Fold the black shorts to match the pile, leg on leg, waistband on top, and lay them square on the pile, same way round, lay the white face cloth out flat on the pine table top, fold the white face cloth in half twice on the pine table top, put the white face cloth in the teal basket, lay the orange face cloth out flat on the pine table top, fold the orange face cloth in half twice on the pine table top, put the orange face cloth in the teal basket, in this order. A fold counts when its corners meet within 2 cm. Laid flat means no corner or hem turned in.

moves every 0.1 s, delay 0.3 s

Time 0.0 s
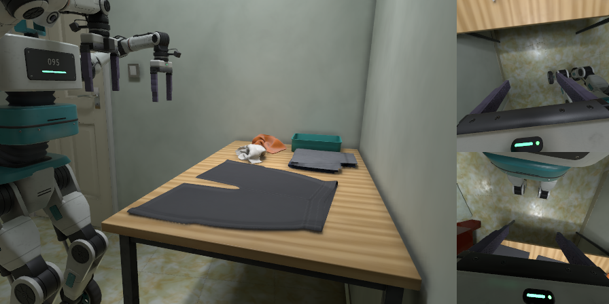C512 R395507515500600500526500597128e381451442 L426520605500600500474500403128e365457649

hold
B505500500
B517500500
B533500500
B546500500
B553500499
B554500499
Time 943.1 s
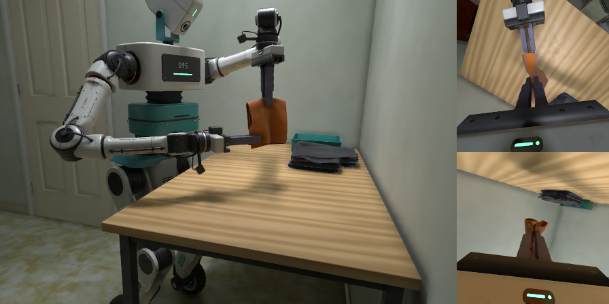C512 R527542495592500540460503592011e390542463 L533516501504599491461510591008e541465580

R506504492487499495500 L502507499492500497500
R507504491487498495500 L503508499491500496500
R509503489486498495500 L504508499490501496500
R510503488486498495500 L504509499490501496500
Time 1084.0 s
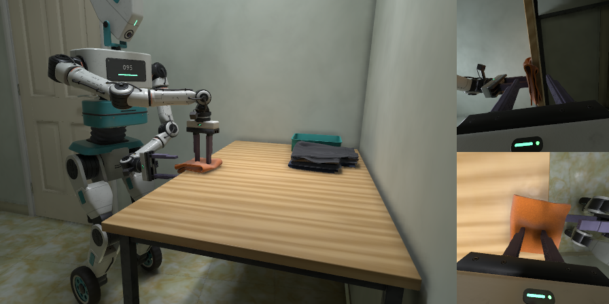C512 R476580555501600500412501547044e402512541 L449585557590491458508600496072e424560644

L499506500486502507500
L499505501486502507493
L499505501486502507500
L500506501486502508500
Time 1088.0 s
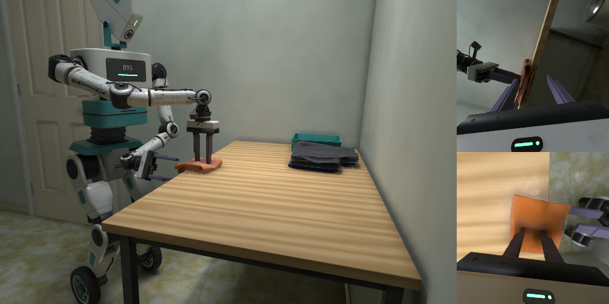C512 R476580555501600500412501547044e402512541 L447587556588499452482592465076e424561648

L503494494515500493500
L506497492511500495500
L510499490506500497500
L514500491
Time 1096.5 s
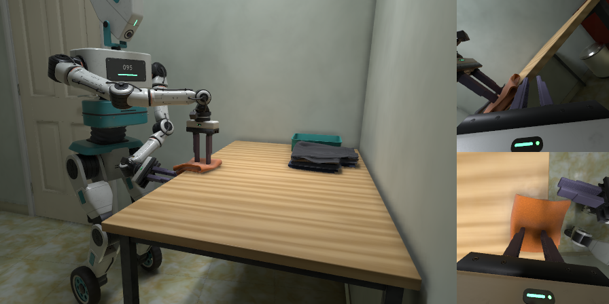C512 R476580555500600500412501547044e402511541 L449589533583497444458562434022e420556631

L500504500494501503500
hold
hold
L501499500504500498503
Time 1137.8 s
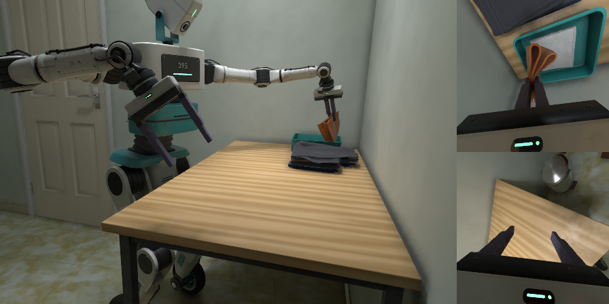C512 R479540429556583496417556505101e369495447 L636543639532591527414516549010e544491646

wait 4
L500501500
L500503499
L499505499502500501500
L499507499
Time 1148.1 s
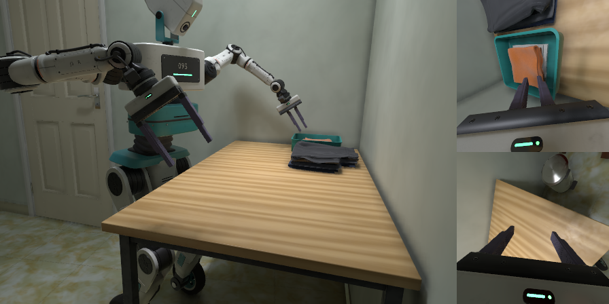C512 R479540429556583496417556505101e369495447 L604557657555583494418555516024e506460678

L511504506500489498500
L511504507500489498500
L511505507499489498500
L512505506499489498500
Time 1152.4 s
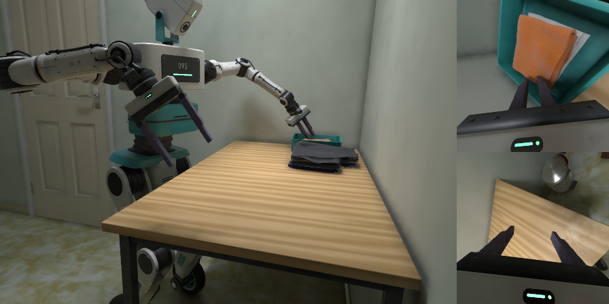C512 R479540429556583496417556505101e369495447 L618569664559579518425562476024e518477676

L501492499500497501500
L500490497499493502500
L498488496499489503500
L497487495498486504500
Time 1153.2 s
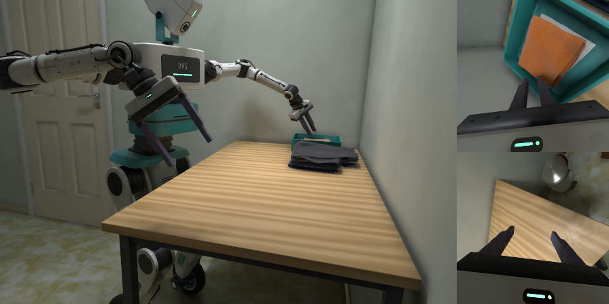C512 R479540429556583495417556505101e369495447 L618562663552582525427558464024e519480675

L495500490497485503500
L494501489497485502500
L494501488498485502500
L493501487498485503500
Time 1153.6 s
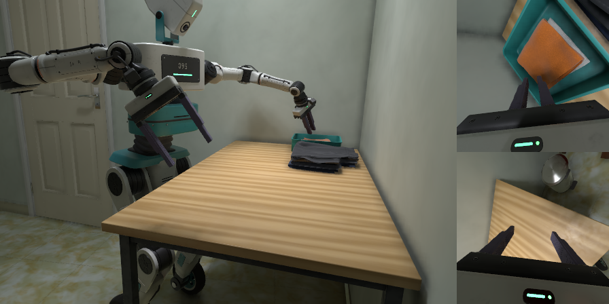C512 R479540429556583495417556505101e369495447 L616561659541585532434552446024e524488673

L493500486497485503500
L493500486497485502500
L492501484497485502500
L492501484498485502500
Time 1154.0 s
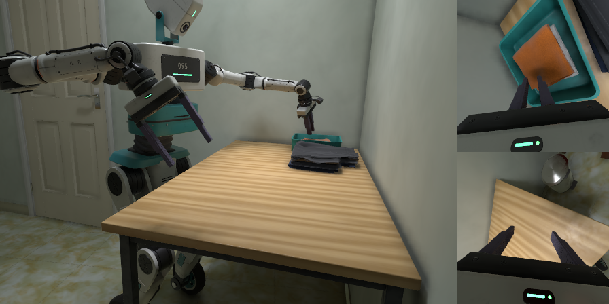C512 R479540429556583495417556505101e369495447 L613561654530588537447547430024e529497667

L493501486498488502500
L494500489499491502500
hold
hold
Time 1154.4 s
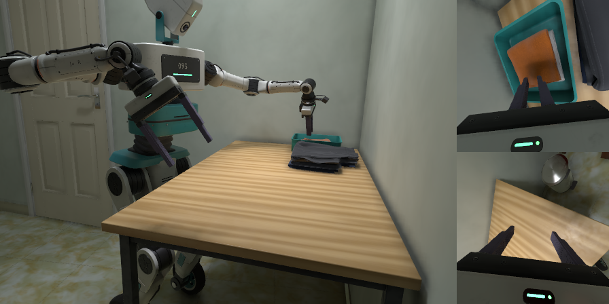C512 R479540429556583495417556505101e369495447 L610561647518591538463543417024e533503660

L500501500499500500500
hold
L500500500500500500500
hold
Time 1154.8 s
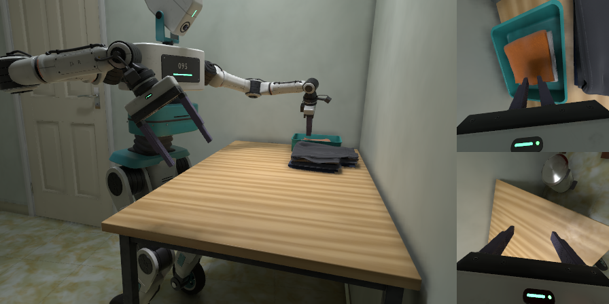C512 R479540429556583496417556505101e369495447 L608561645514591539469541414024e535505657

L500501499
L500503499
L500504498
L500505498
L500505498
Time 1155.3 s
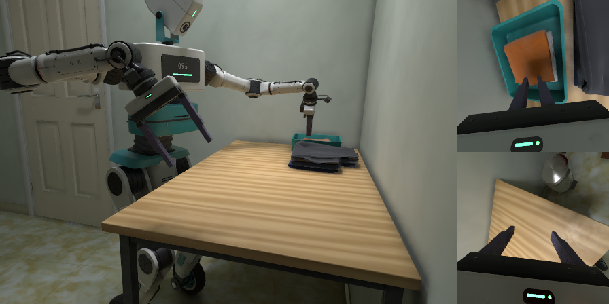C512 R479540429556583496417556505101e369495447 L608561644514591538469541414024e535505657

L500505498
L500505498
L500505498
L500505498
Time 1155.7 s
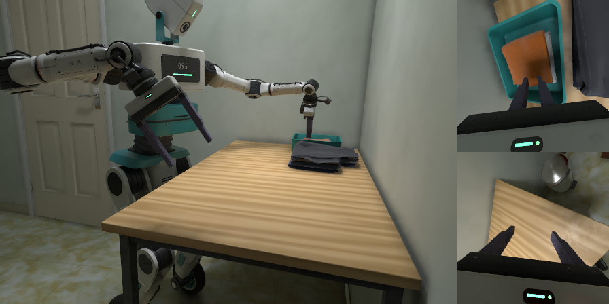C512 R479540429556583496417556505101e369495447 L608563644514591538469541414024e535506657

L499505498
L499505499
L500505498
L500504497
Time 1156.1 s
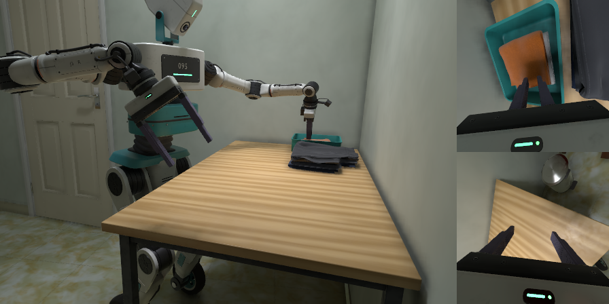C512 R479540429556583496417556505101e369495447 L608566643514591538469541414024e535507656

L499503497
L498502496
L498501495
L499500496
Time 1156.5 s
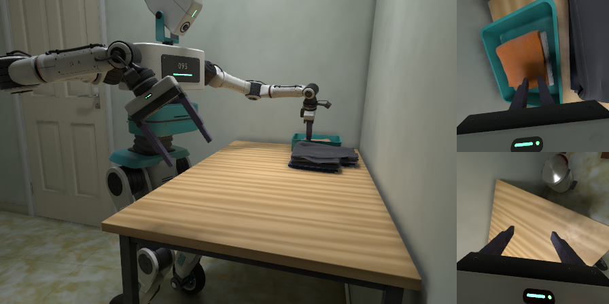C512 R479540429556583496417556505101e369495447 L608568642514591538469541414024e535507656

L500500497
L500500498
hold
hold
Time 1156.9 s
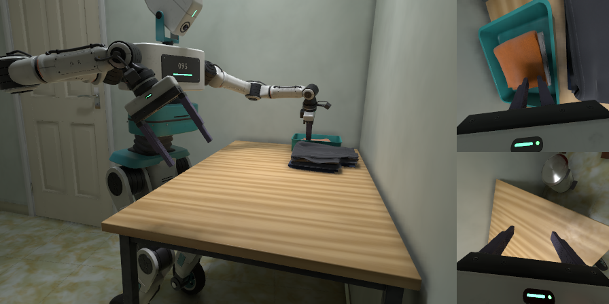C512 R479540429556583496417556505101e369495447 L607568640514591538469541414024e535508655

L500500499
L499500498
L499500497
L499500497
L499500497
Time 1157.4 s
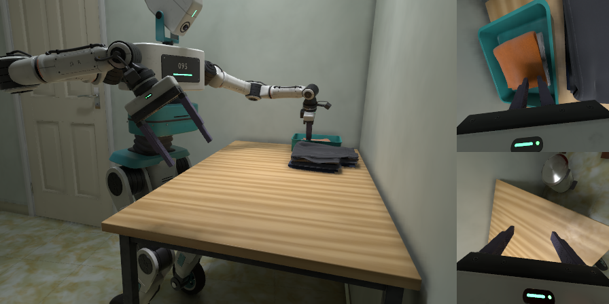C512 R479540429556583496417556505101e369495447 L607568639514591538469541414024e536508655

L499500497
hold
hold
hold
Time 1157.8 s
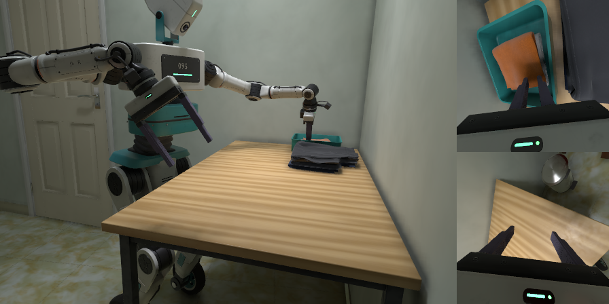C512 R479540429556583496417556505101e369495447 L607568638514591538469541414024e536508655

L500498500
L500496500
L500494500
L500493500
L500492500
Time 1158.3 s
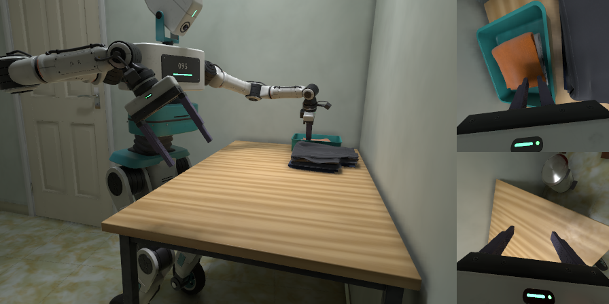C512 R479540429556583496417556505101e369495447 L607568638514591538469541414024e536509654

L500492501
L501492503
L501493503
L501494503
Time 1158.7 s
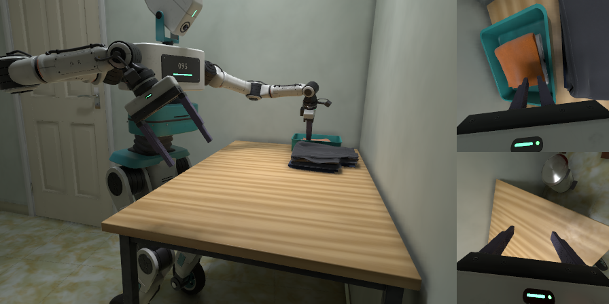C512 R479540429556583496417556505101e369495447 L607565638514591538469541414024e536508655

L501496502
hold
hold
L500500500
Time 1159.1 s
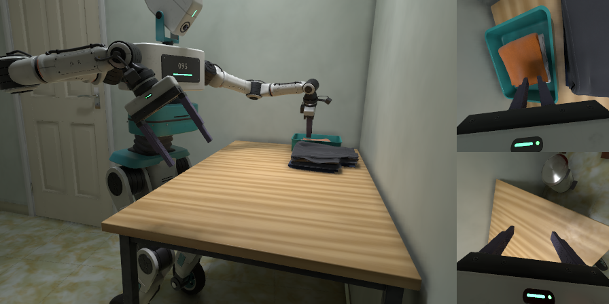C512 R479540429556583496417556505101e369495447 L607562639514591538469541414024e536507655

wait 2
L500499502501502499500
L500498504502506498500
L499497506503510498500
L499496508504512497500
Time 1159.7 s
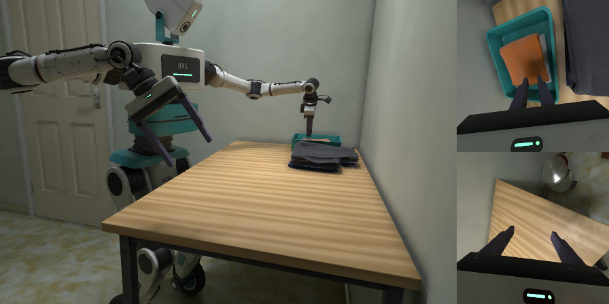C512 R479540429556583496417556505101e369495447 L607561639514591538469541414024e536506655

L500496509504514497500
L500496510505515497500
L500497510505515496500
L499498509505515496500
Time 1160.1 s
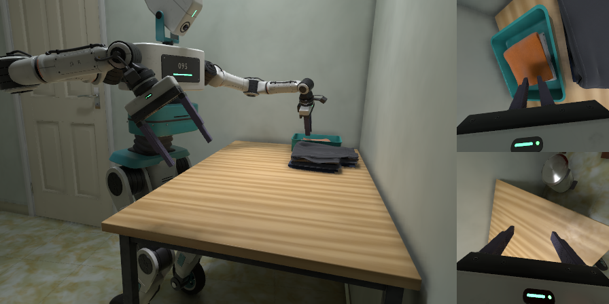C512 R479540429556583496417556505101e369495447 L607560642524588540458547422024e533503661

L499498509504515497500
L500498509504515497500
L500498510505515496500
L500499510505515496500
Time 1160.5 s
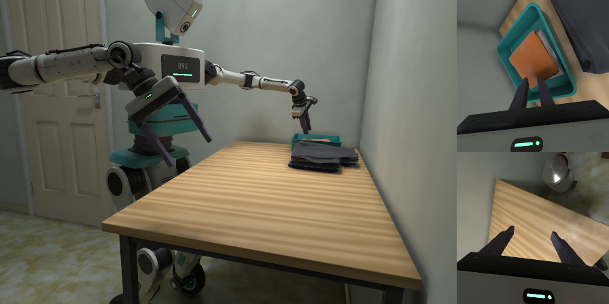C512 R479540429556583496417556505101e369495447 L607559646538583540445555437024e527495669

L500500509504514495500
L500501509502514494500
L499501509502515493500
L499501509502515493500e484476505
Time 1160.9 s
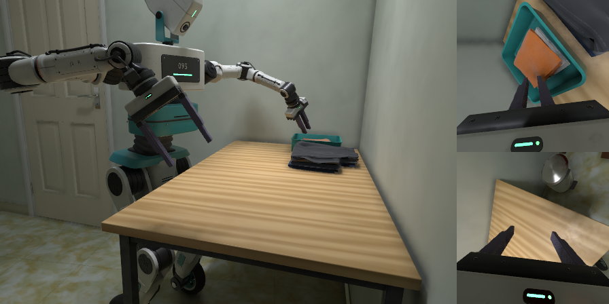C512 R479540429556583496417556505101e369495447 L607558651552578536436563456024e521482674

L500502509502514493500
L501502510502514493500
L500503510502515493500
L499503509502515493500
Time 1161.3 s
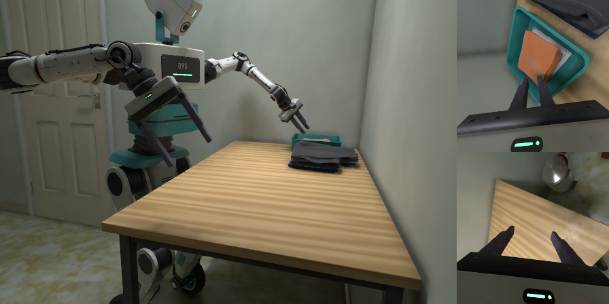C512 R479540429556583496417556505101e369496447 L607559655566571525435571472024e515470677

L499504508503514494500
L500504508503512494500
L500504506502510495500
L500503504501507497500
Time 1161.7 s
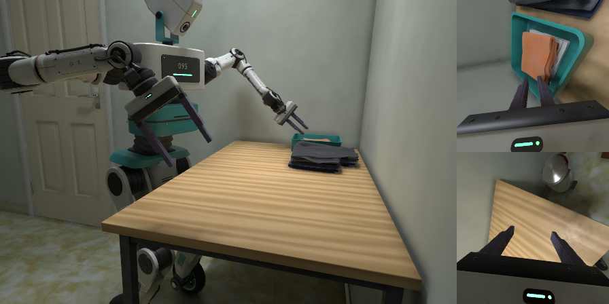C512 R479540429556583496417556505101e369496447 L607560659577562511439578489024e509465679

hold
L500500500500501499500
hold
L500500500
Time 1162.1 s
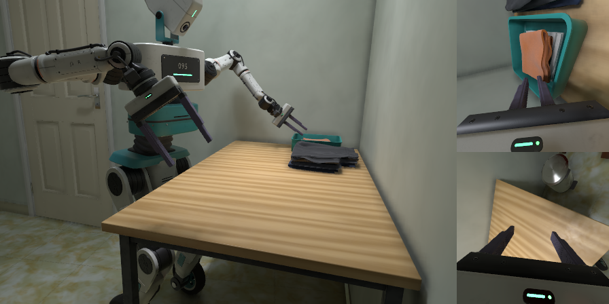C512 R479540429556583496417556505101e369496447 L607562661582558503442582498024e506467681

L500499500500500500503
L497495500500501501500
L493489500500503503508
L488482499500505504500
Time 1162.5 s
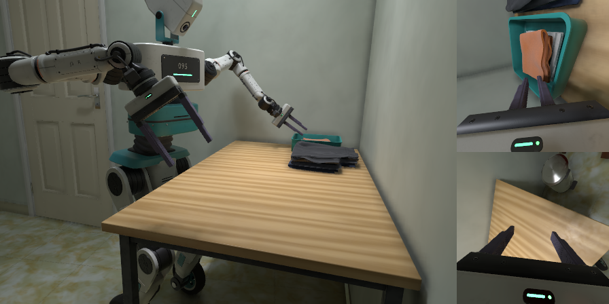C512 R479540429556583496417556505101e369496447 L607562661582557502443582499024e505468681

L484477497500506505506
L480474495500507507500
L478474493501508508514
L477475491501509508500
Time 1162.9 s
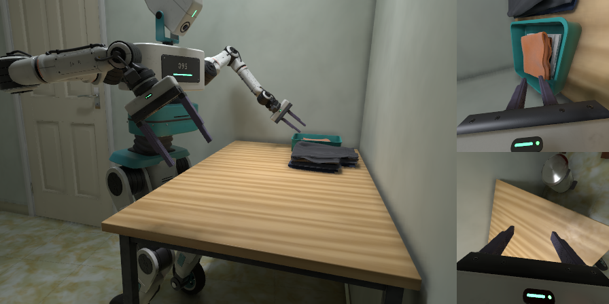C512 R479540429556583495417556505101e369496447 L603556661579561498439579502038e502462681

L477476488501508509513
L476478485502508509500
L476480482502508509512
L476482480502507509500
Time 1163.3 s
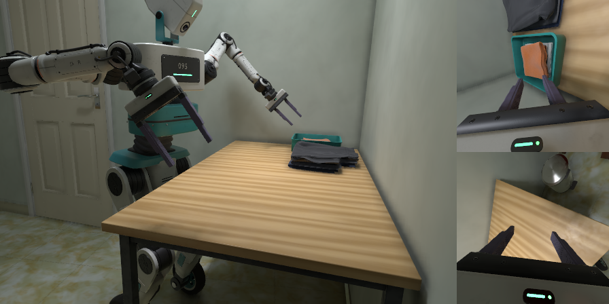C512 R479540429556583495417556505101e369496447 L593545658571570490431572510062e494446676

L477484478502507509511e490475476
L482489481501506507500e486490493
L489493490500503504500e485502507
L493496493500502503500e487507511
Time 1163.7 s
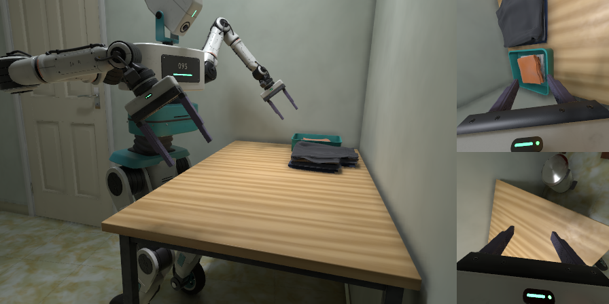C512 R479540429556583495417556505101e369496447 L582536649560579486424561521087e490430663

L493496493501502502500e489506509
L493496492501502502500e490506508
L492495490500502503510e490506508
L487494485500504505500e488507508
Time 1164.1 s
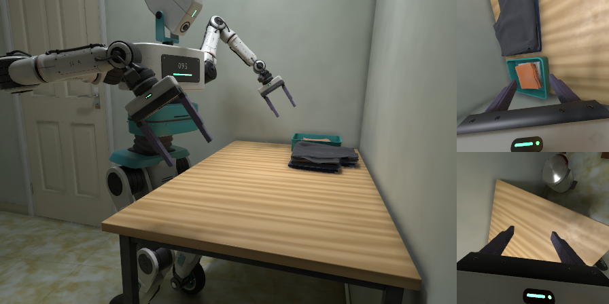C512 R479540429556583496417556505101e369495447 L577533645553583484421556526088e484428663

L483492480501505506514e488506508
L485493482502504505500e491504506
L489496487501503503500e496503503
L495499493500502502500e498502502
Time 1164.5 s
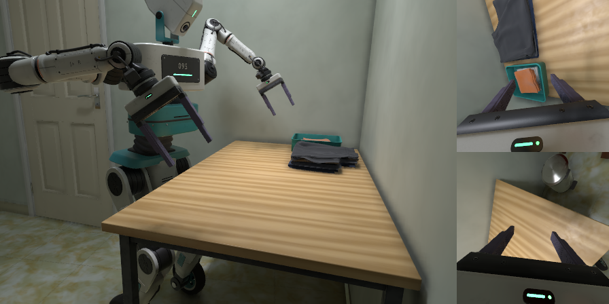C512 R479540429556583496417556505101e369496447 L572530639548586482420551530102e480431666

Le500501501
hold
L500500500
hold
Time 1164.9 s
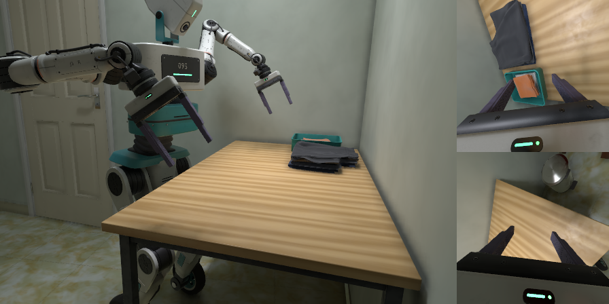C512 R479540429556583496417556505101e369495447 L568529634544588482419547534102e477432668

hold
hold
hold
hold
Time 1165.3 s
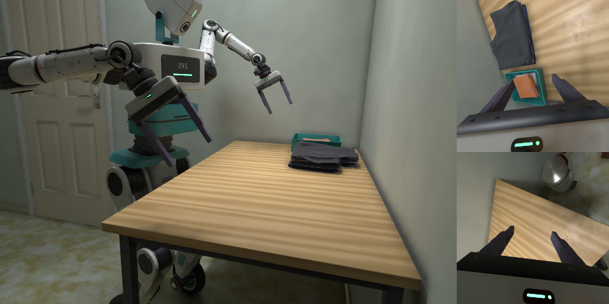C512 R479540429556583496417556505101e369495447 L568529634543588482419547534102e477432668

hold
hold
hold
hold
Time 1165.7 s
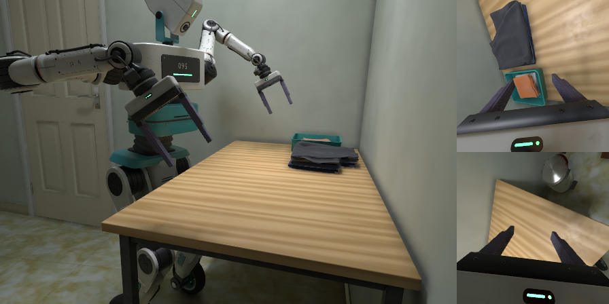C512 R479540429556583496417556505101e369495447 L568529634543588482419547534102e477432668

done
